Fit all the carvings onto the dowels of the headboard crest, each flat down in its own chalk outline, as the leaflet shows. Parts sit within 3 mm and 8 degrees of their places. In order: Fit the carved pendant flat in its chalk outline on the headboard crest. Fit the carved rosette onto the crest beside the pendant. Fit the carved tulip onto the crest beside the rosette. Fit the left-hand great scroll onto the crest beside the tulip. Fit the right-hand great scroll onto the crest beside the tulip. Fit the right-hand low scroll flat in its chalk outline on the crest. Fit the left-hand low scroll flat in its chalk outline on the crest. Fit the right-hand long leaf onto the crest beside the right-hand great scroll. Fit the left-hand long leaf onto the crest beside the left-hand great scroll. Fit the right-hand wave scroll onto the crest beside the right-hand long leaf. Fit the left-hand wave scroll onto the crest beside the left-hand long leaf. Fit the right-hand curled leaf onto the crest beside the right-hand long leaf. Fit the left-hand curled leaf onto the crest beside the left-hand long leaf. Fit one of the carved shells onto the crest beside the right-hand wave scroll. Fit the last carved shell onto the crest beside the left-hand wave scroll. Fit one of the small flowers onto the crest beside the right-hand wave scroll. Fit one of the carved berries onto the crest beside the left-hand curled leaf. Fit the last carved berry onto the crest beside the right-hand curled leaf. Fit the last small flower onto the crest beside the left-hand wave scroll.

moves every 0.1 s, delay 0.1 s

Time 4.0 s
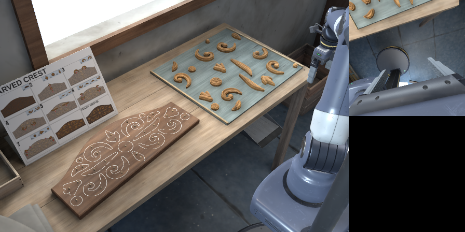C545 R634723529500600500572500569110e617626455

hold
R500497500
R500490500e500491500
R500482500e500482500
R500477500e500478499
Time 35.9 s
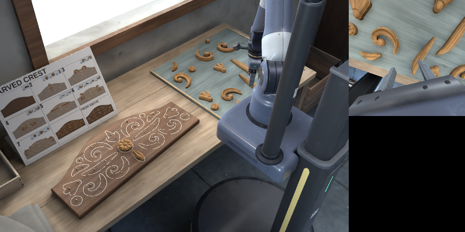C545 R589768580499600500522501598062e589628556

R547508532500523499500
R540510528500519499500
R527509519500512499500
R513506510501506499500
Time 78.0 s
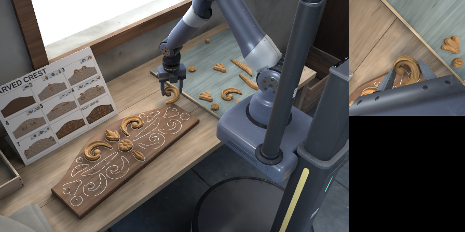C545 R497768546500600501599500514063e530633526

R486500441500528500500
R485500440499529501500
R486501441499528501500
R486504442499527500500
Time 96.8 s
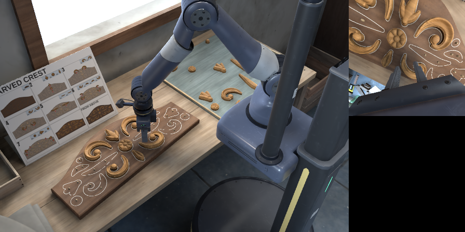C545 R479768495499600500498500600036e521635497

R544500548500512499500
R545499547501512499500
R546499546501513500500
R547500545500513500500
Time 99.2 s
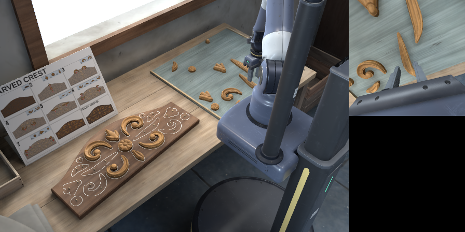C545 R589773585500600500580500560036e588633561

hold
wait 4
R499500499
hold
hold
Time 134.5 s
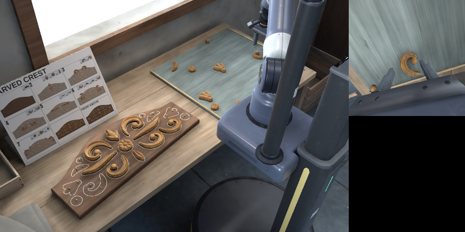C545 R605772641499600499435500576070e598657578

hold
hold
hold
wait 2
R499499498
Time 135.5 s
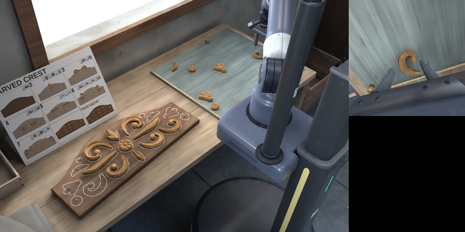C545 R606773642500600500435500576070e598658578

R499510499
R499520500500501500500
R499521500
R500516500
R500510499
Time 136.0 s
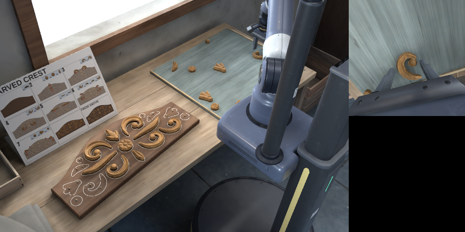C545 R605780642500600500436500577070e598664581

R500506499
R500503499
hold
hold
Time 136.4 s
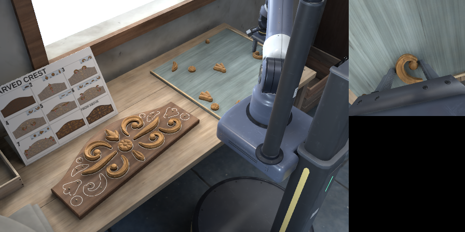C545 R605783642500600500436500577070e598665581

R500499499500500500460
R500499499500500500460
R500499499500500500460
R500499499500500500490
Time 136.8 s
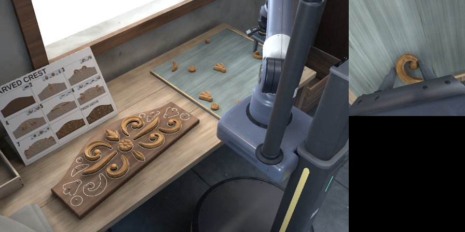C545 R605783642500600500436500577059e598665582

R500499499501500500490
R500499499501500500490
R500499499500500500500
hold
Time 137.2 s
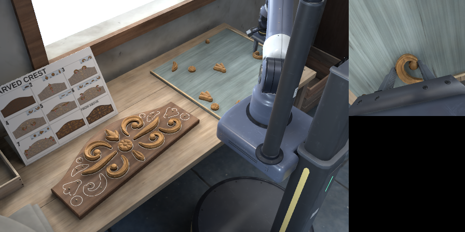C545 R605783642500600500436500577059e598665581

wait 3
R499492499
R499483499
R499474499
R497470496
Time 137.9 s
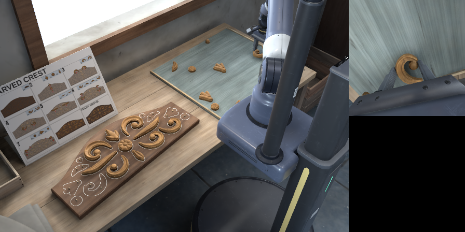C545 R605779642500600500436500577059e598663580

R489473485
R478480473500499500500
R468489462
R461496454500499500500
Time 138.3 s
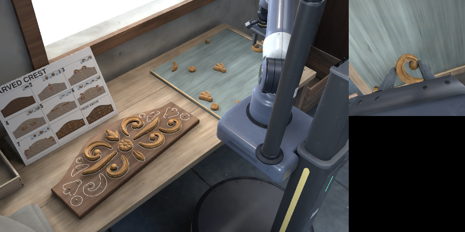C545 R599768634500600501435499576059e593648573

R458500450499499500500
R458500450499499500500
R457500449500498500500
R458499450
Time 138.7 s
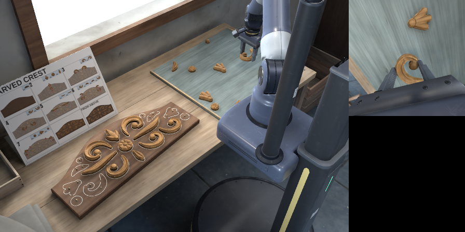C545 R581768612500600500434500575059e582637565

R458499450
R458500450499499501500
R458500451
R458500451499499500500
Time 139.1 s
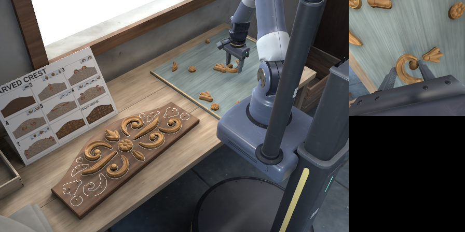C545 R562768590500600500433500574059e570631556

R458500451500498500500
R457500450
R457500450
R457499450499499501500
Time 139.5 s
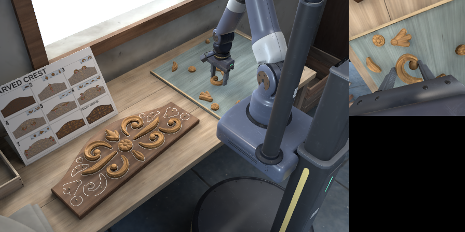C545 R544768568500600501431500573059e555628546

R457499450499498501500
R458500451
R458500451499499500500
R457500450499499500500
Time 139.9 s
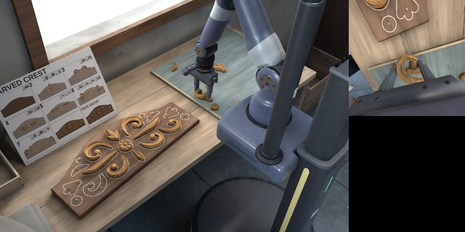C545 R526768546500600501430500571059e541627531

R457500451
R457499451500499501500
R457499450500498501500
R457500451
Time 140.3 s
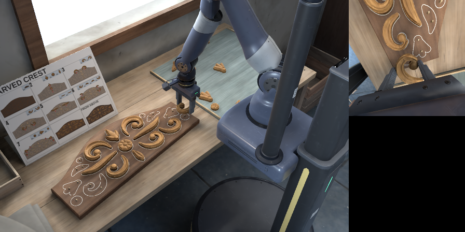C545 R508768524500600501429499570059e531628514

R456500451499499500500
R456499451499499500500
R456499450499499500500
R457499450499498501500
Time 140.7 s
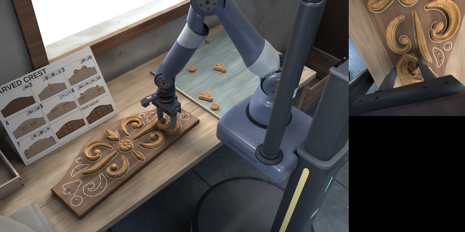C545 R492768505500600501428500569059e525631502

R457499451
R457499452
R458499451500499500500
R459499451
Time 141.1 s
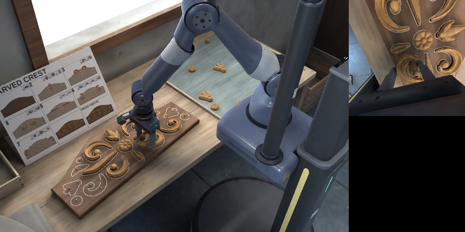C545 R471768480500600500426500568059e517640486

R463499456499499501500
R469499464499499501500
R479499477
R490499488
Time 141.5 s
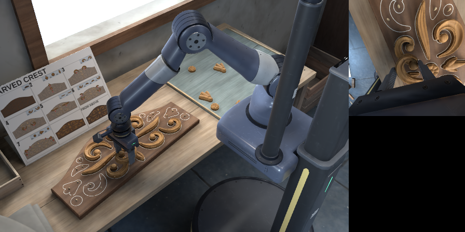C545 R456768462500600500425500566059e513648477

R497499496
hold
R501499501500499500500
R501499501
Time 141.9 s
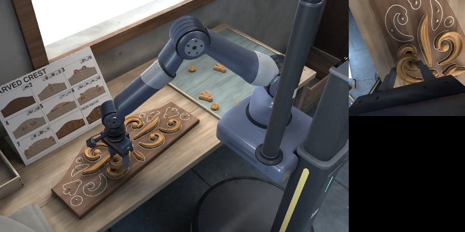C545 R455768460500600500425500566059e513649477

hold
hold
hold
R502499501
hold
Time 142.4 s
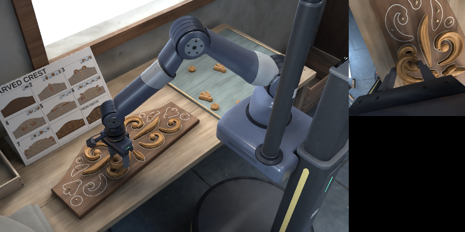C545 R455768460500600500425500566059e513649477

R502499501
R501500501
hold
hold
B500504500
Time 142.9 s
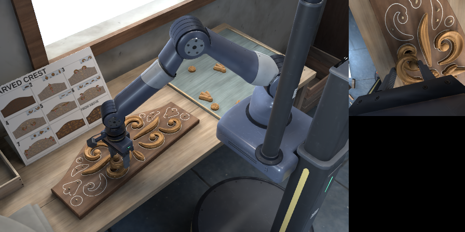C545 R455768460500600500425500566059e513649477

B499516500
B498532500
B497545500
B497551500
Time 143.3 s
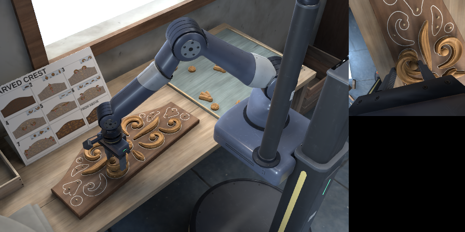C545 R449768454500600500425500566059e504649468

B497548500
B498539500
B499523500
hold
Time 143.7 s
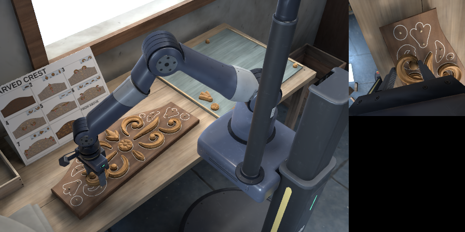C545 R435768439500600500425500566059e493648456

hold
hold
hold
R500500499
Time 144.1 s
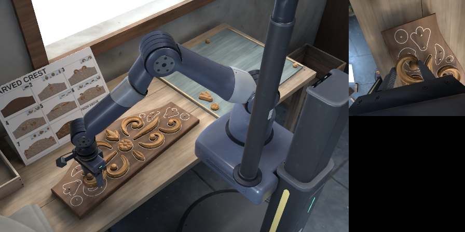C545 R435768440500600500425500566059e493649456

hold
hold
R501501500
R500503500
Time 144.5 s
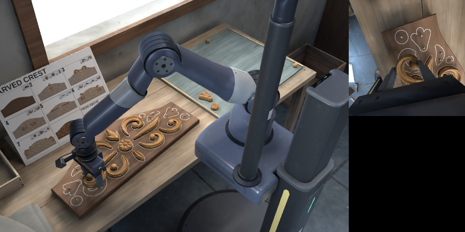C545 R435768439500600500425500566059e493649456

R499508500
R498511500499500501500
R499509500
R500506500
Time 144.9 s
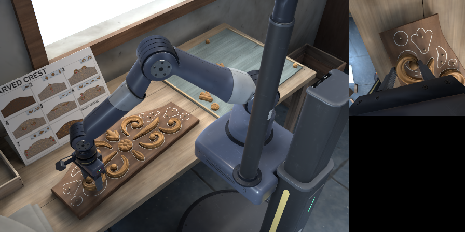C545 R434772439499600499425500566059e491652456

hold
hold
hold
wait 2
R501501501
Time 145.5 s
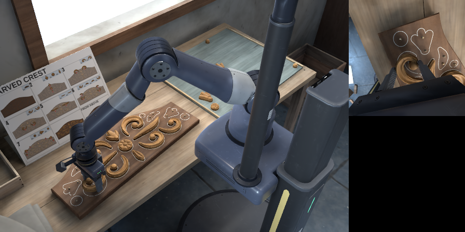C545 R434773439499600499425500566059e491652455

R501504501
R501505501
R501505500
R501505500
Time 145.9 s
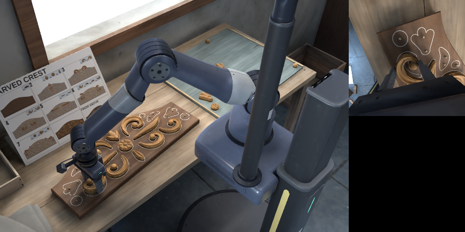C545 R434775439499600499425500566059e490653455

R501505500
R501504500
R500504500
R500504500
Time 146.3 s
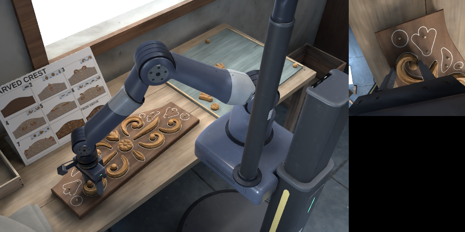C545 R434777439499600499425500566059e489655455

R501504501
hold
hold
R501499500
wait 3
R501499501500500500510
R501499501500500500505
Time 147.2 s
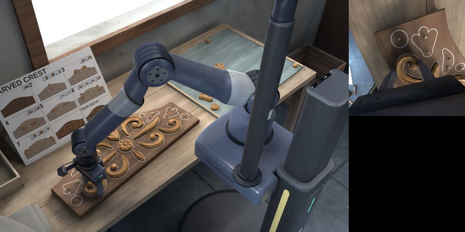C545 R434779439499600499425500566059e489656455

hold
hold
hold
hold
R501495500
